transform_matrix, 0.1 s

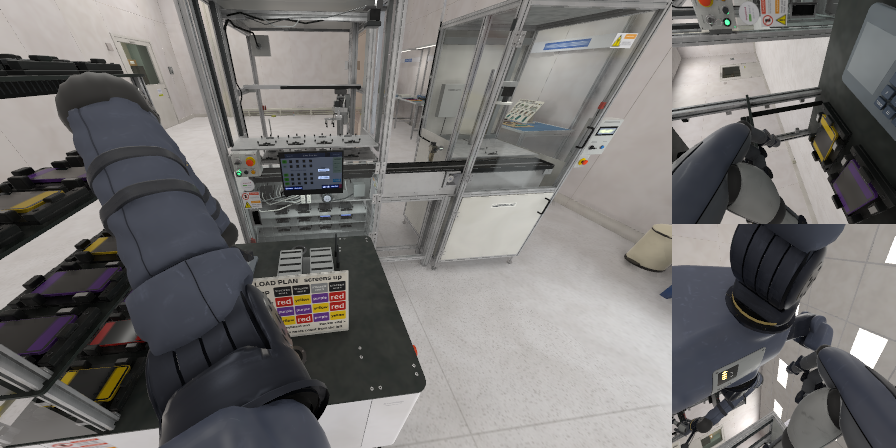R 227 -143 354, -14 98 -15, -59 4 80, 70, tips 15 -12 123, 15 101 125, 6 43 74, -10 40 66, -21 39 60. L 0 749 183, -75 30 -59, -36 -93 -2, 72, tips 16 12 123, 15 -106 124, 7 -43 74, -10 -40 66, -21 -39 60. Base. Head 57 34. Camera 98 74 643, 45 69 -57, 84 -54 0
right matrix: -0.793 -0.593 -0.138 0.227 -0.200 0.040 0.979 -0.143 -0.575 0.804 -0.151 0.354; gripper: 0.070; thumb: 0.015 -0.012 0.123; index: 0.015 0.101 0.125; middle: 0.006 0.043 0.074; ring: -0.010 0.040 0.066; little: -0.021 0.039 0.060
left matrix: 0.557 -0.362 -0.747 0.000 -0.203 -0.932 0.300 0.749 -0.805 -0.016 -0.593 0.183; gripper: 0.072; thumb: 0.016 0.012 0.123; index: 0.015 -0.106 0.124; middle: 0.007 -0.043 0.074; ring: -0.010 -0.040 0.066; little: -0.021 -0.039 0.060
base: 0.000 0.000 0.000
head: 1.001 0.601

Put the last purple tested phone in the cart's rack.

right matrix: -0.793 -0.593 -0.138 0.227 -0.201 0.041 0.979 -0.143 -0.575 0.804 -0.151 0.354; thumb: 0.015 -0.013 0.124; index: 0.015 0.106 0.123
left matrix: 0.557 -0.360 -0.748 0.002 -0.203 -0.933 0.297 0.749 -0.805 -0.013 -0.593 0.188; thumb: 0.015 0.013 0.123; index: 0.015 -0.105 0.124; little: -0.021 -0.039 0.059
